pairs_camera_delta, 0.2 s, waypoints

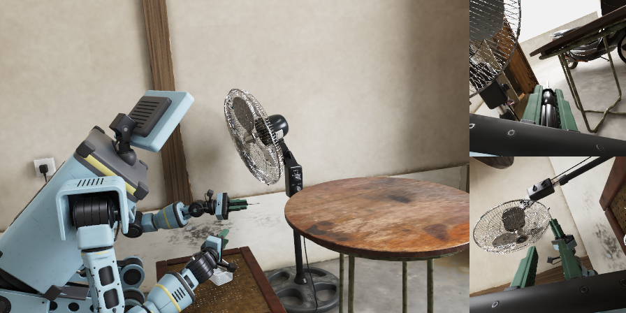R -35 294 1495, 37 -33 87, -6 92 38, 32. L 41 207 1761, 98 -11 -19, -4 78 -63, 18. Camera 1176, -8 -97 -24

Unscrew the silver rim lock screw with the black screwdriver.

R: position x=+0 y=+0 z=+0 | L: position x=+12 y=-14 z=+46 rotation rx=-1.2 ry=-7.9 rz=-5.5 grip=-17
